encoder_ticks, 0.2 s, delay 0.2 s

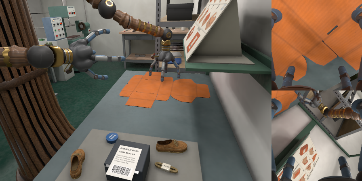R joints 101 44 -131 114 112 -27 -84, 534 -75 309, 46 87 -19, 9 17 98, 190, tips 0 -105 179, 104 0 179, 0 104 179, -104 0 179. L joints -3 47 58 35 -38 -73 -32, 773 389 52, -1 -7 -100, -100 5 1, 189, tips 0 105 179, 104 0 179, 0 -104 179, -104 0 179. Torso joints 634. Base. Camera 855 -794 500, -22 87 -44, 97 23 -4
3195,2550,558,3345,3321,1743,1087,190,0,-105,179,104,0,179,0,104,179,-104,0,179,2013,2584,2705,2444,1619,1222,1689,189,0,105,179,104,0,179,0,-104,179,-104,0,179,634,0,0,2048

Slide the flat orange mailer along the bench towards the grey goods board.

3196,2549,559,3344,3322,1742,1086,189,0,-105,179,105,0,179,0,105,179,-105,0,179,2111,2622,2666,2243,1578,1328,1752,189,0,105,179,105,0,179,0,-105,179,-105,0,179,634,0,0,2048
